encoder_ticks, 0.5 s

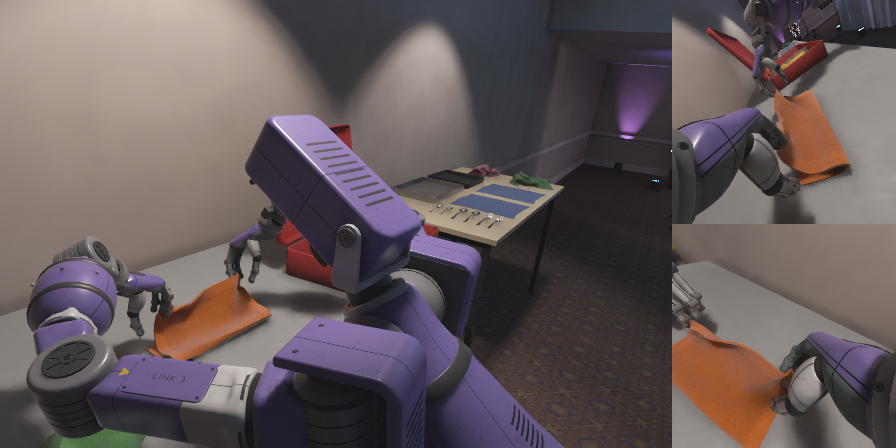R joints 129 72 -83 101 91 -67 37, 556 -300 94, -16 30 -94, 99 -1 -17, 38, tips 15 21 124, 21 76 125, 4 73 125, -12 72 122. L joints 120 20 -74 68 112 -66 -48, 604 -49 78, 1 -16 -99, 0 99 -16, 55, tips 15 -14 124, 21 -83 125, 4 -85 125, -13 -79 122. Torso joints 251. Base. Camera -57 602 604, 37 -88 -31, -91 -41 9
3516,2872,1102,3194,3082,1284,2464,38,15,21,124,21,76,125,4,73,125,-12,72,122,3413,2272,1204,2817,3317,1293,1501,55,15,-14,124,21,-83,125,4,-85,125,-13,-79,122,251,0,0,2048

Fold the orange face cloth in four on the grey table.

3533,2885,1140,3220,3114,1264,2270,34,15,21,124,20,66,125,5,75,126,-12,72,122,3441,2253,1206,2809,3320,1252,1508,49,15,-14,124,20,-77,126,5,-79,126,-13,-80,122,251,0,0,2048
